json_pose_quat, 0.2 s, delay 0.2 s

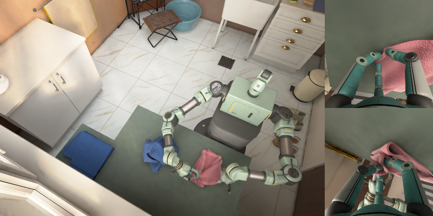R 590 -105 848, 0 75 -66, -100 0 0, 14, tips 0 5 143, 15 11 144, -16 13 145. L 505 69 817, 0 -1 -100, 80 -61 1, 22, tips 0 26 147, 1 -1 146, -25 -15 146. Base. Camera 903 -171 2183, -44 -23 -87, -47 88 0
{"right": {"position": [0.590, -0.105, 0.848], "rotation": [0.292, -0.645, 0.644, 0.291], "gripper": 0.014, "thumb": [0.000, 0.005, 0.143], "index": [0.015, 0.011, 0.144], "middle": [-0.016, 0.013, 0.145]}, "left": {"position": [0.505, 0.069, 0.817], "rotation": [0.003, 0.896, 0.444, 0.001], "gripper": 0.022, "thumb": [0.000, 0.026, 0.147], "index": [0.001, -0.001, 0.146], "middle": [-0.025, -0.015, 0.146]}, "base": [0.000, 0.000, 0.000]}

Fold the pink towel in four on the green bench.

{"right": {"gripper": 0.021, "thumb": [0.000, 0.027, 0.126], "index": [-0.015, -0.008, 0.122], "middle": [0.011, -0.006, 0.124]}, "left": {"position": [0.504, 0.070, 0.814], "rotation": [0.000, 0.895, 0.446, 0.001], "gripper": 0.019, "thumb": [0.000, -0.005, 0.131], "index": [-0.029, 0.017, 0.115], "middle": [0.011, 0.006, 0.124]}}
